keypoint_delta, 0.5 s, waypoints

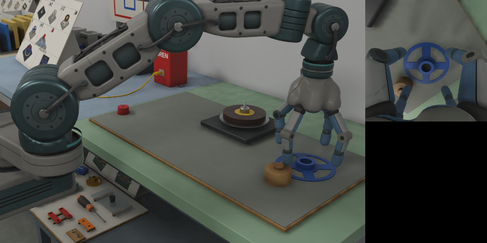R 266 402 834, 0 100 0, 66 0 -75, 116, tips 0 -68 157, 67 0 158, 0 67 158, -67 0 158. Base. Camera 1308, 0 38 92, 100 0 0

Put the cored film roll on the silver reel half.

R500508500515500484486500514t500512500i488500500m500489500r511500500 B500500500
